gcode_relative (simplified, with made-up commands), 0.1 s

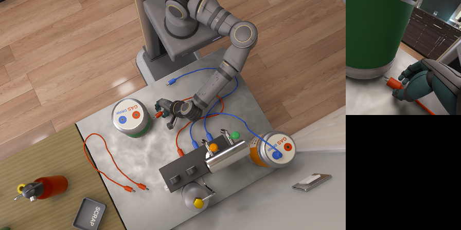R 348 -249 22, 12 -35 -93, -98 -16 -7, 22, tips 13 22 105, 18 57 105, 3 57 105. Base. Camera 553 -296 1146, -15 8 -99, 46 89 0

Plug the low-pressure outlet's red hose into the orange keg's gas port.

G91 G1 X0.0 Y0.0 Z0.0 A0.0 B0.0 C0.0 S12.4
M100 (thumb) 0.0 1.0 0.0
M100 (index) 0.0 -1.7 0.0
M100 (middle) 0.0 -1.7 0.0
